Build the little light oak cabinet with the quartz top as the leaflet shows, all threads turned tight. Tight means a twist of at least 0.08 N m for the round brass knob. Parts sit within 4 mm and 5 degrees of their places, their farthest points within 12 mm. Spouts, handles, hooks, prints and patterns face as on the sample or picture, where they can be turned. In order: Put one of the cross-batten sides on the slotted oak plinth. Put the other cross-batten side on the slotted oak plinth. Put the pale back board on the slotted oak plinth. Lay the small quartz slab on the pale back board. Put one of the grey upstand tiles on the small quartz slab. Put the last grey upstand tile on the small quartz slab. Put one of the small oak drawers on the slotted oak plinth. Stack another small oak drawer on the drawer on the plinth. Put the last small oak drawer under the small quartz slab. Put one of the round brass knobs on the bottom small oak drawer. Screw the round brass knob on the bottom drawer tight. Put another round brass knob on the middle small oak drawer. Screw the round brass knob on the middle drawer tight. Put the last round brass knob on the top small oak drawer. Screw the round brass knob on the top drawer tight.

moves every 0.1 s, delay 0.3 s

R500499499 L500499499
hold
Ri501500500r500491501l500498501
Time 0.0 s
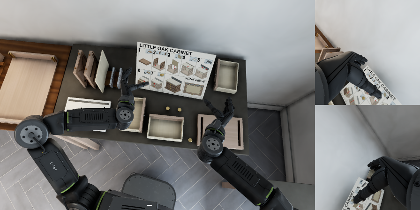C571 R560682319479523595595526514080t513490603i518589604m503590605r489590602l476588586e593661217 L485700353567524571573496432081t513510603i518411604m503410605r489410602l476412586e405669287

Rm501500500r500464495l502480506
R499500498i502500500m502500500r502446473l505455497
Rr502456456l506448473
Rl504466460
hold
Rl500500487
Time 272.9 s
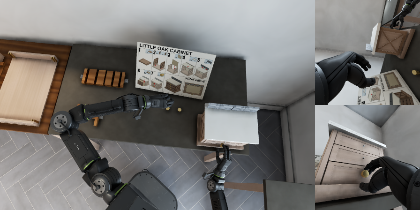C571 R594793290496519598554418518034t513519604i522569606m506563605r491534555l482533550e584785173 L518743342547571553412535531028t513481604i520441605m505440606r492466555l482467550e406725309

R469483500i500499500
R477495501
R495510500i501502500
R512519499
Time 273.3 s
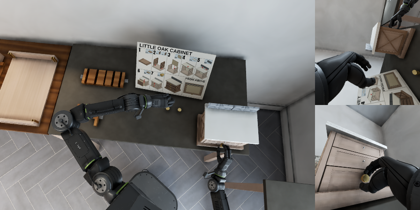C571 R591788291496520598555419519026t513519604i519557605m505559605r491534555l482533550e585784172 L518743343547571553412535531028t513481604i520441605m505440606r492466555l482467550e406725309

R524522497
R529522496
R524510498m497490499
R515496498m498488498
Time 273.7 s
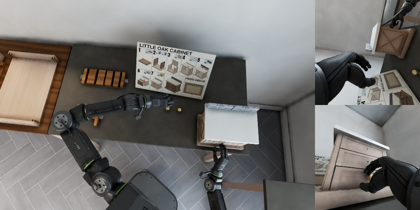C571 R589790291496519598554418518030t513519604i520559605m508565606r491534555l482533550e583786172 L518743343547571553412536531028t513481604i520441605m505440606r492466555l482467550e406725309

R494481501i496489499m499496499
R475475501i498493499m500501500
R468483501i499499500e492507498
R476495500i500501500
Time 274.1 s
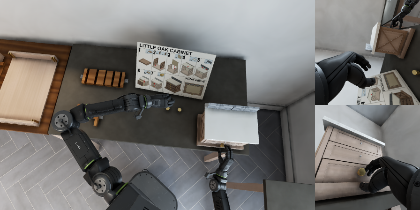C571 R596793291496520598555419519028t513519604i521562605m505558605r491534555l482533550e585784173 L519744343547571552412535531028t513481604i520441605m505440606r492466555l482467550e406725310

R495509500
R512519498500500501500
R522523497501500508500
R526523496502501515500
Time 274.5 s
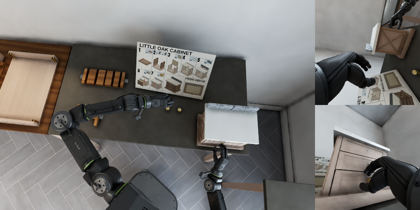C571 R587788291496520598555419519027t513519604i519559605m505560605r491534555l482533550e583786172 L518743342547571553412535531028t513481604i520441605m505440606r492466555l482467550e406725309

R522514499506504518500m497490498
R516502501510509517500i497496500m498486498
R501490504513513514500i497489499m499495499
R490484503514514512500m500500501
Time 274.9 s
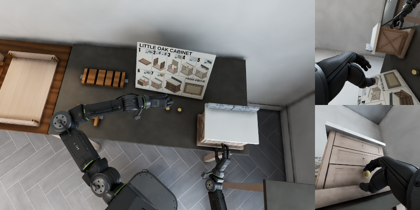C571 R592793291495517598562423516035t513519604i524568606m506566606r491534555l482533550e583785173 L517743342547571553412536531028t513481604i520441605m505440606r492466555l482467550e406725309

R488486504511511508500i500499500
Rt505506500m500502500
hold
Rt501501500i500501500
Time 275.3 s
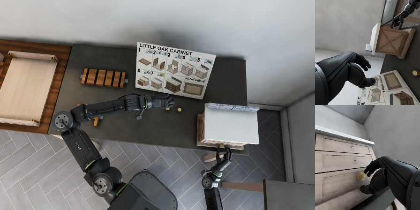C571 R595791290504505600574433500031t508515604i520558605m505558605r491534555l482533550e577791175 L519743342547571553412535531028t513481604i520441605m505440606r492466555l482467550e406725310

Rt500499500
hold
hold
R499499500
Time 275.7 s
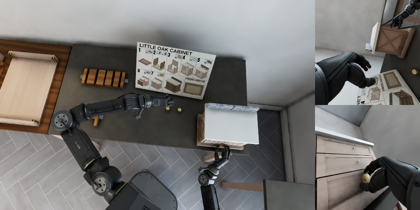C571 R593789293509500600576436493027t513520604i520559605m505560605r491534555l482533550e574793178 L518744343547571552412535531028t513481604i520441605m505440606r492466555l482467550e406725309

hold
hold
hold
R500499498t500502500i500497500m500498500
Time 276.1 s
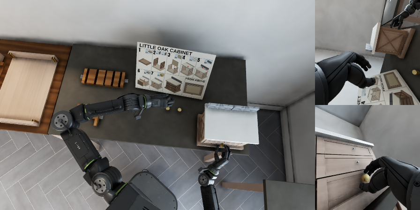C571 R593789292510500600576436493028t513519604i520560605m505560605r491534555l482533550e574793178 L518743343547571553412535531028t513481604i520441605m505440606r492466555l482467550e406725309

R501499498t500505500i500495500m500496500
Rm500496500
R501499499500500501500t500504500i500495500m500496500
Rt500504500i500495500m500496500
R500499499500500502500m500496500
R499500499501500503500t501509497i499495498m500496498
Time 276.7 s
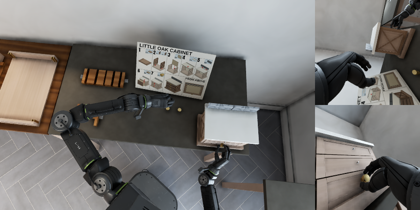C571 R593789292510500600576436493022t513522604i520556605m505557605r491534555l482533550e574793178 L518743343547571553412535531028t513481604i520441605m505440606r492466555l482467550e406725309

R499500499501500505500t503531486i497485494m500486493r500500498l501500499
R499500500501500509500t507545469i496476487m499477486l501500498e498501501
R499500500501500514500t508547464i496473485m499474484r500500498
R499500500502500518500t509546463i495472484m498472483r500500498l501500498
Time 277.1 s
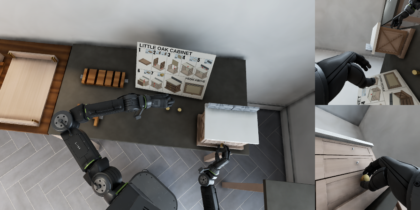C571 R593789292510500600577437493016t513524605i520552606m505554605r491534555l482533550e574793178 L518743343547571553412535531028t513481604i520441605m505440606r492466555l482467550e406725309

R499500500502500521500i495473485r500500498l501500498
R500500500502500523500t510543468i495475487m499473484r500500498
R500500500502499524500t509539474i495479490m499477487r500500498l500500498
R500501500502499524500t509534481i496484493m499480490r500500498l500500498
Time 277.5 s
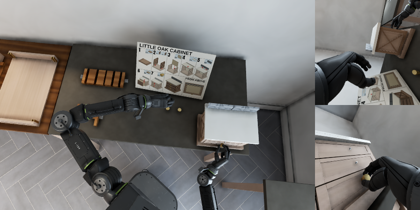C571 R593789292510500600585449492011t511528603i520551604m504554605r491534553l482533548e572794178 L518743342547571553412535531028t513481604i520441605m505440606r492466555l482467550e406725309

R500501500502499524500t509527487i496488495m499483492r500500498
R500501500502500523500t509520493i497492497m500487495r500501498l500501498
R500501500502500521500t509513496i497494498m502490497r500501498
R499501500501500514500t510512497m500491497
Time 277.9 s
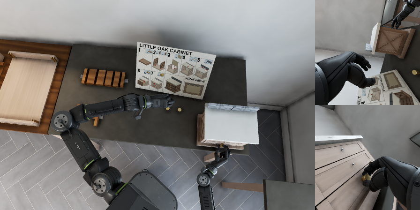C571 R593789292509499600596474491011t508529603i521549604m505555605r492534550l482533545e569796177 L518743342547571553412535531028t513481604i520441605m505440606r492466555l482467550e406725309

Ri497494498r500501499l500501499
Rt507515494i497492497m499487494
Rt503522490i497488495m499482492
Rt501526487i497485494m500479490r500501499
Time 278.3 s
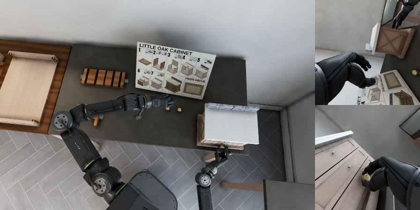C571 R593789292510499600600498490013t511527604i521550605m505556606r492535548l482534543e567797178 L518743342547571553412535531028t513481604i520441605m505440606r492466555l482467550e406725309

Rt500522490i497487495m500482492
Rt499506498i499497499m502494498
Rt496491503i501504501m503504501r500499501
Rt496490503i501505501m502505501
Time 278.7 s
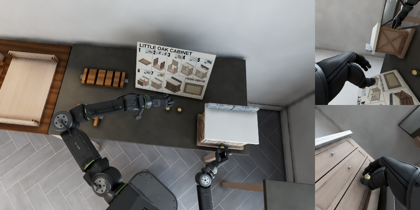C571 R593788292510499600600499490008t518531603i520549604m503555605r492535548l482535543e567797178 L518743342547571553412535531028t513481604i520441605m505440606r492466555l482467550e406725309

Rt495489503i500504501m501505501
Rt495489503i500504500m500504500
Rt493484504i500507500m500506500r500500501l500500501
Rt489479504i500507500m500503500r500500503
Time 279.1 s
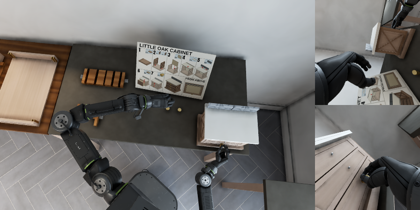C571 R593788292510500600600500490002t523537600i521550605m504555605r492535548l482535543e567797178 L518743342547571553412535531028t513481604i520441605m505440606r492466555l482467550e406725309

Rt486475504m501501500r500499503l500499504
R499500500500500500500t486482501l500499503
Rt497497500r500499504l501499505
Rt502504500i500501500
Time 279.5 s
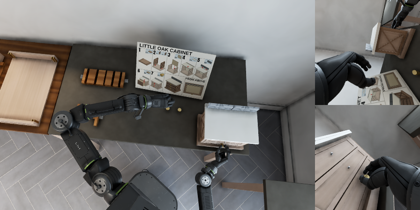C571 R593789292509500600600500491019t520527603i521557605m504561605r492535549l482535543e567797178 L518743342547571553412535531028t513481604i520441605m505440606r492466555l482467550e406725309

Rr500500503l501499502
Rt502504500l500500501
Rr500500501l500500501
Rl500500501
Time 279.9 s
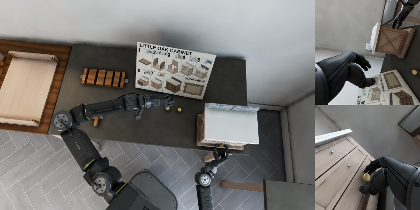C571 R592789293509500600600500491033t511514604i520559605m505560605r492533553l482533548e567797178 L518743343547571553412535531028t513481604i520441605m505440606r492466555l482467550e406725309

hold
hold
R501500499
R502500499
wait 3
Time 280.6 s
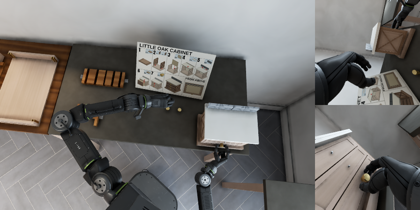C571 R593789293509500600600500491029t512518604i520560605m505560605r492534555l482533550e567797178 L518743343547571553412535531028t513481604i520441605m505440606r492466555l482467550e406725309

R501499498500500499500t500501500i499499500m500499500
R501499498500500497500t501508499i499496500m500496499
R501499498500500492500t500501500i500499500m500499500
R501500499499500486500t501510498i500495499m500494498l500500499
R501500498498500474500t500497500i500501500m500501500l500499500e507496500
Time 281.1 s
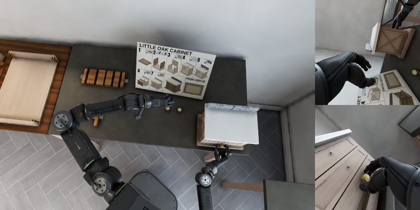C571 R593789293509500600600499491028t513519604i520560605m505560605r492534555l482533550e567797178 L518743343547571553412535531028t513481604i520441605m505440606r492466555l482467550e406725309

R501500498497500463500t500497501l500500501
R500500497496500456500t499495501l500500501
R500500498496500456500
R499499498497500468500i500501500
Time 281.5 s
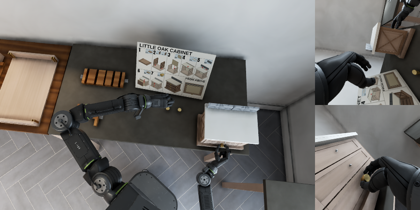C571 R593789293509500600597479491022t513522604i520557605m505557604r492534555l482532550e568796178 L518743343547571553412535531028t513481604i520441605m505440606r492466555l482467550e406725309

Rt500501500
Rt500501500
hold
hold
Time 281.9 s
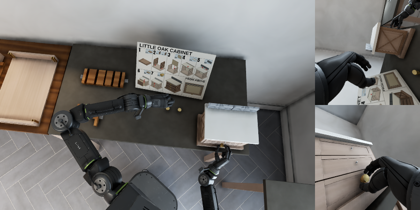C571 R593789292510500600578437493027t513519604i520559605m505559605r492534555l482533550e573794178 L518743343547571553412535531028t513481604i520441605m505440606r492466555l482467550e406725309

Rt500503500i500498500m500498500
R500500499t500505500i500496500m500496500
Rt500505500i500496500
Rt500504500i500496500m500496500
Rt500499500i500496500m500496500
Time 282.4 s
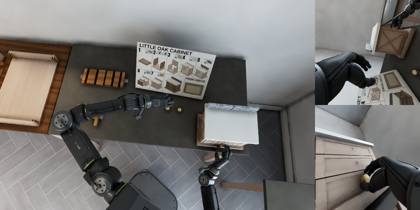C571 R593789292509500600576436493026t513520604i520559605m505558605r492534555l482533550e573793178 L518743343547571553412535531028t513481604i520441605m505440606r492466555l482467550e406725309

Rt500501500m500498500
Rt502522492i499491497m500491496r500500499l500500499
Rt506542476i497481491m499482490r500500498l501500498
Rt509550460i496474486m498475484r500500497
Rt509548462i496474486l501500498
Rt509547462i496473486m499474484r500500498l501500498
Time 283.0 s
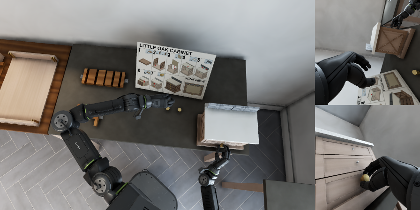C571 R593789292509500600576436493016t513525604i520553605m505553605r492534555l482533550e573793178 L518743343547571553412535531028t513481604i520441605m505440606r492466555l482467550e406725309

R500499498500500501500t508546464m499475485r500500498l500500498
R500499499500500502500t507543469i495476488m499477487r500500498l500500498
R500499499501500503500t505538476i496480491m499481490r500500498l500500498
R500499499501500505500t504533482i496484493m500484492r500500498e501500501
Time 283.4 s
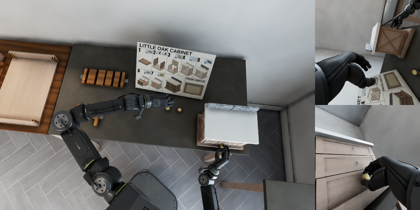C571 R593789292509500600576436493012t514528604i521552605m505553604r492533552l483533547e573793178 L518743343547571553412535531028t513481604i520441605m505440606r492466555l482467550e406725309

R499500500501500509500t502527487i496487495m499487494r500500498l500500498
R498500501501500514500t501524490i496489496m498489495
R498499501502500518500t502521492i498490497m499490496r499501499l500501499
R499500500502500521500m500489495l500501499
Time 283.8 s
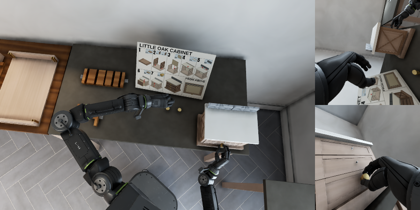C571 R593789292509500600579439492013t514527604i521553605m506553604r492533549l483533545e573794178 L518743343547571553412535531028t513481604i520441605m505440606r492466555l482467550e406725309

R499500500502500523500t506526488i498487495m500486493
R500500500502500524500t508532484i497485494m499483492r500501499l500501499
R500500500502500524500t510535481i497483492m499480490
R500501500502499523500t512538478i496481492m499478489r500501499
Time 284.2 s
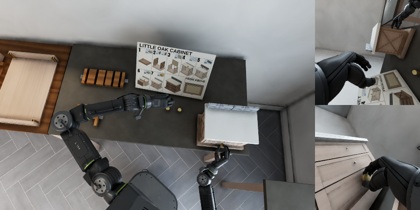C571 R593789292510500600590457491013t509527604i520552605m505554605r492534548l482534544e570795178 L518743342547571553412535531028t513481604i520441605m505440606r492466555l482467550e406725309

R500500500502499522500t513538477i496480491r500501499
R500500499502500520500t513536478m503481490l500501500
R500500500501500514500t513534481i499480492m502484492r500501500
R499498500501500508500t510531483i503479491m501493497
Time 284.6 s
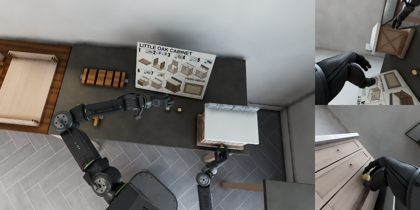C571 R593789293509500600598484491011t507529603i520553605m502552604r492535547l482535543e567797178 L518743343547571553412535531028t513481604i520441605m505440606r492466555l482467550e406725309

Rt505522489i504484495m501497500
Rt504516493i503486496m501499501
Rt504511496i502489497m501499501
Rt503507497i500491497m500500501
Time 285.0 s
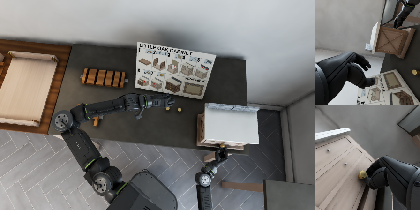C571 R593791293510501600600500490000t511539600i515551604m503542600r492536547l482535543e566798177 L518744343547571552412535531028t513481604i520441605m505440606r492466555l482467550e406725309

Rt502501499i500495498m500503501r500500501l500499501
Rt501489502i501503499m501510502r500498505l500499503
Rt502480504i502508500m501515503l500498504
Rt503478504i501508500r500499506l501498505
Rt506481502i501506500
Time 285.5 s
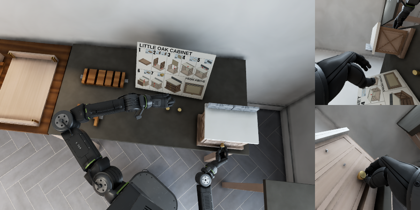C571 R593791292510501600600501490000t511539601i518551605m504545602r492536547l482535543e566798177 L519743343547571553412535531028t513481604i520441605m505440606r492466555l482467550e405725309

Rt502491500i500502500m500503500r500500503
Rt500499500l500500501
Rt499503500i500499500l500500501
hold
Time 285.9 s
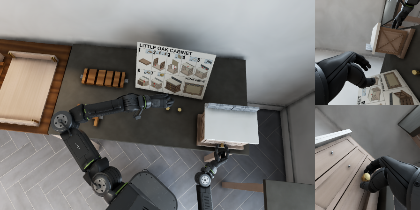C571 R592789293509500600600500491029t513518605i520560605m505559605r492534554l482533548e566797178 L518743342547571553412535531028t513481604i520441605m505440606r492466555l482467550e405725309

hold
R501499498500500499500t500502500i500499500m500499500
R502500498500500497500t501510498i499496499m500496499
R502500499500500492500t500501500i500499500m500499500
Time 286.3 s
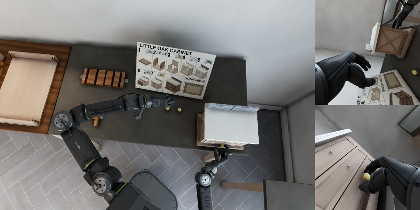C571 R593789293509500600600500491031t513517604i520561605m505561605r492534555l482533550e566798178 L518744343547571553412535531028t513481604i520441605m505440606r492466555l482467550e406725309

R501500499499500486500t501511498i500495499m500495499r500500499l500500499
R500499498498500474500t499496501i501501501m500501501r500500501l501500500e508496499
R500499497497500463500
R500499497496500455500t499494501r500500501l500500501
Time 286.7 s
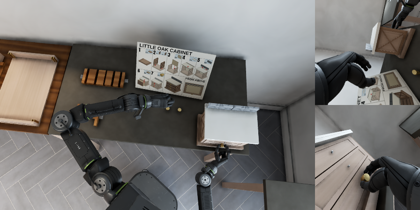C571 R593789293509500600599495491023t513523604i520558605m505558605r492534555l482533550e566797178 L518743343547571553412535531028t513481604i520441605m505440606r492466555l482467550e406725309

R500500497496500456500i500501500
R499500498497500468500t500499500
hold
hold
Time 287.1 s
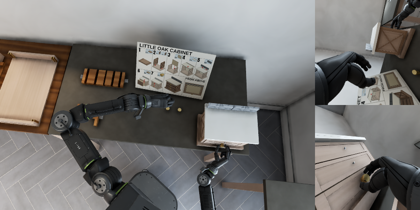C571 R593789292510500600588453491026t512520604i520559606m505559605r492534556l482533550e569796177 L518743343547571553412535531028t513481604i520441605m505440606r492466555l482467550e406725309

R500499499
hold
R500499499500500500500
R500499497
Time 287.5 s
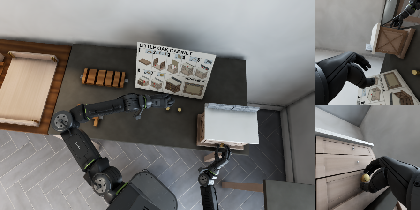C571 R593789292510500600576436492027t512520604i520559605m505559605r492534556l482533550e572794178 L518743343547571553412535531028t513481604i520441605m505440606r492466555l482467550e406725309

R499499496
hold
hold
hold
hold
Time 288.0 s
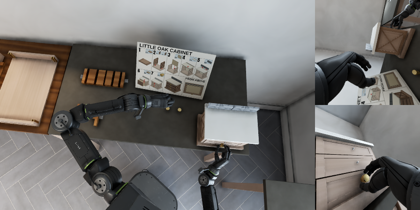C571 R593789292510500600576436493027t512520604i520559605m505559605r492534556l482533550e573794177 L518743343547571553412535531028t513481604i520441605m505440606r492466555l482467550e406725309

Rt500505500i500495500m500495500
hold
Rt500505500i500495500m500495500
Rt500504500i500495500m500499500
Rt500502500i500498500m500499500
Rt502518494i498491497m499490496r500500498l500500499
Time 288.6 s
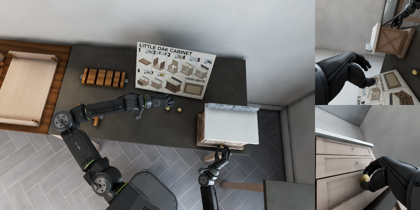C571 R593789292510500600576436493019t513523604i520555605m505556606r492534556l482533550e573794177 L518743343547571553412535531028t513481604i520441605m505440606r492466555l482467550e406725309

Rt505534482i497482492m499481490l501500498
Rt506541473i496477489m499477487r500500497
Rt506539475i496479490l501500498
Rt506539474i495479489m499476487r500500498l501500498
R501499499500500501500t505538476i495479490m500477488r500500498
Rt505534480i495483492m500480490r500500498l500500498
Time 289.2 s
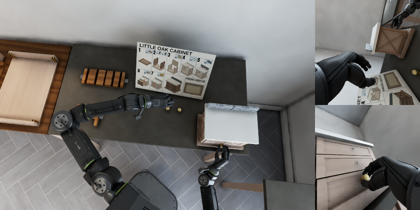C571 R593789292510500600576436493011t513528604i521551605m505554605r492534554l482533549e572794177 L518743343547571553412535531028t513481604i520441605m505440606r492466555l482467550e406725309

R501499499501500503500t504530483i495487494m500482491r500500498l500500498
R501500499501500504500t504524489i497490497m501485494r500500498
R502501499501500508500t504521491i499491497m502487494r500500498l500500498
R501502500501500512500t504520492i499492497m503486494r500500498e497502501
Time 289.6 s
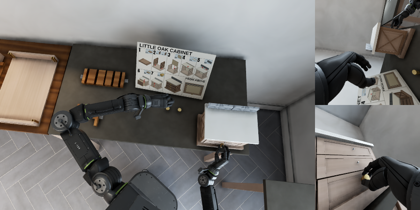C571 R593789292509500600577436493010t512529604i521549604m503554605r492534552l483533547e572794177 L518743343547571553412535531028t513481604i520441605m505440606r492466555l482467550e406725309

R500501501501500517500t503516494i498493497m501489495l500501499
R500501501502500520500t503515495i498495498m500490496r499501499l500501499
R500501501502499522500t504517494i498493498m499487495
R500501501502499524500t507524489i498490496m499482492l500501499
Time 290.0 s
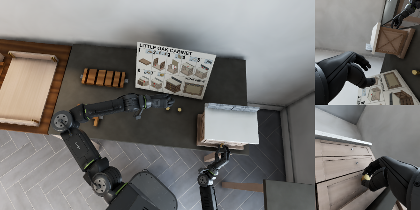C571 R593789292510499600581442492012t511528604i520550605m505554605r492534549l482533544e571795177 L518743343547571553412535531028t513481604i520441605m505440606r492466555l482467550e406725309

R500501501502500524500t509529486i497487495m499479490r500501499
R500502501501500525500t509530485
R500502501502500524500t509533482i497487495m500476488r500501499l500501500
R500503500502499523500r500501499
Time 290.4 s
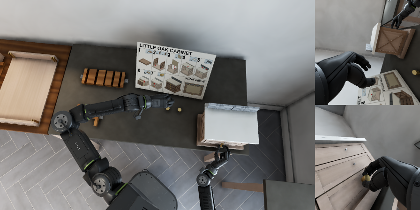C571 R592788292509499600593463491011t509528603i520548604m505556606r491534548l482534543e568796177 L518743342547571553412535531028t513481604i520441605m505440606r492466555l482467550e406725310

R500504501501499518500t512530484i498491495m500478489
R500504501500499512500t512526488i498494497m499481492
Rt513520492i498498498m499484493
Rt509515494i498499500m499485494
